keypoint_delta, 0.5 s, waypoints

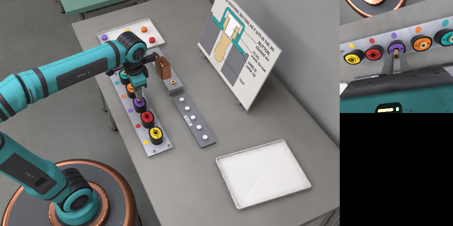R -159 1060 959, 0 100 0, -41 0 91, 17. Camera 2003, -3 78 63, 100 4 0

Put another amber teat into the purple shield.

R499516500494500516508500484
